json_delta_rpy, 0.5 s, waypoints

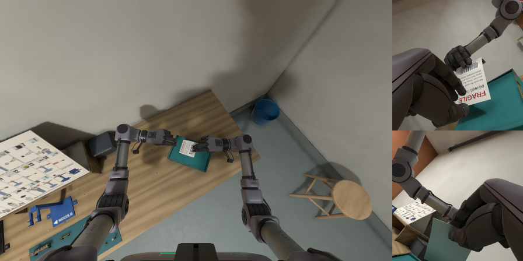R 377 4 164, -4 91 -41, -8 41 91, 0, tips 15 41 124, 21 52 125, 5 52 124, -12 43 55, -28 40 51. L 415 124 132, -6 -70 -71, 6 71 -71, 12, tips 15 -33 124, 22 -60 126, 5 -60 126, -11 -40 66, -27 -38 59. Base. Head 0 69. Camera 216 0 851, 36 0 -93, 0 -100 0

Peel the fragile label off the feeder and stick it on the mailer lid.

{"right": {"position": {"x": -1.2, "y": 0.6, "z": 0.3}, "rotation": {"roll": -0.4, "pitch": -0.1, "yaw": 0.8}, "thumb": {"thumb_x": 1.9, "thumb_y": 11.7, "thumb_z": -4.4}, "index": {"index_x": -1.0, "index_y": -6.5, "index_z": -2.4}, "middle": {"middle_x": 0.0, "middle_y": -5.1, "middle_z": -1.8}, "ring": {"ring_x": 0.1, "ring_y": 0.0, "ring_z": -0.1}, "little": {"little_x": 0.2, "little_y": 0.1, "little_z": -0.1}}, "left": {"position": {"x": 0.1, "y": -0.1, "z": 0.1}, "thumb": {"thumb_x": 0.1, "thumb_y": 0.0, "thumb_z": 0.0}, "index": {"index_x": 0.1, "index_y": -0.8, "index_z": 0.2}, "middle": {"middle_x": 0.0, "middle_y": 0.1, "middle_z": 0.0}, "ring": {"ring_x": 0.0, "ring_y": 0.0, "ring_z": 0.1}, "little": {"little_x": 0.0, "little_y": 0.0, "little_z": 0.1}}, "base": {"forward": 0.0, "left": 0.1, "turn_left": 0.0}, "head": {"pan": -0.1, "tilt": 0.0}}
